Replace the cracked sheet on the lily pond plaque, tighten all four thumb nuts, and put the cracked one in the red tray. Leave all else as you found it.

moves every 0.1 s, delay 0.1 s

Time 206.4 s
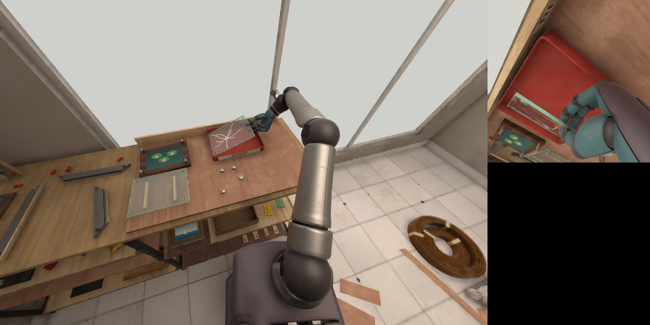C550 R505626414405508470508600502000t516542622i523556624m506557623r490543555l478542551e555577339

R498507498507500478500t500499500i500501500m500501500
R499506498510500469500t500497500i500503500m500503500
R499506498511500465500t500499500i500501500m500501500
R498507498512501463500t500498500i500502500m500502500
R497508498512501462500t500491500i500507500m500507500r500499501l500499501
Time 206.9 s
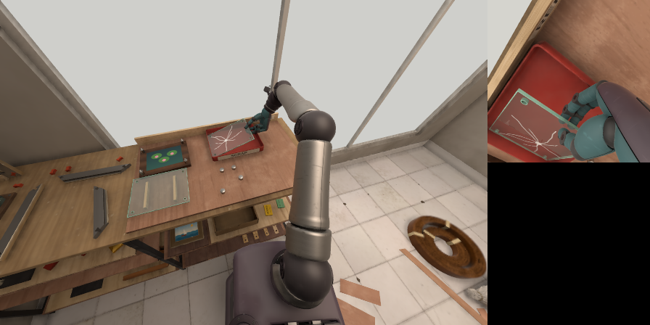C550 R505630414413540472538592511005t516540622i523559625m506559624r490543555l478542551e547569335

R496510497513500462500t499488501i500511500m500511500r500499502
R495512497512500462500i500511500m500511501r500498506l501498505
R495514497512500462500t499491502i500511500m500512501r500499504l501499503
R495515497512500463500t500491501i500511500m500512501r501498504l501499506
R495513498511500468500i500509500m501509500r500499505
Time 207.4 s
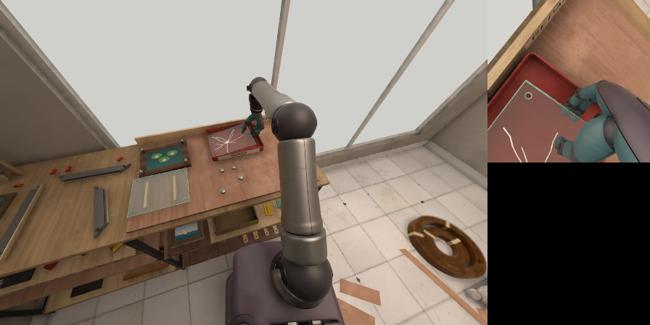C550 R504637414443580482577560523033t515526624i523575625m506574625r490541561l478540555e530560329

R496510498508500475500t500493500i500508500m501509500l500499504
R497506498506500484500i500504500l500500502
R497504498503500490500t500494500i500504500m500506500r500500502
R497503498502500493500i500501500e492502499
R497503498502500494500t500495500i500502500m500505500
